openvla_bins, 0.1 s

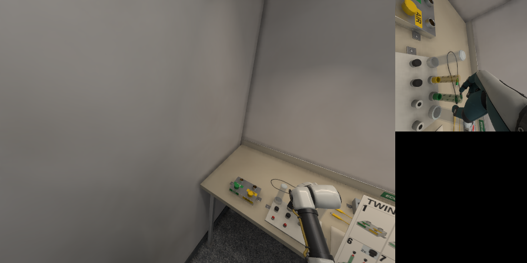R 505 320 661, 50 76 42, 0 -48 87, 21, tips 15 22 124, 15 72 125, 6 44 74, -10 40 66, -21 39 59. Base. Camera 719, 0 -87 -49

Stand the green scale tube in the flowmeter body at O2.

128 128 128 128 128 128 55 128 128 128 128 128 128 128 128 128 128 128 128 128 128 128 128 128 128
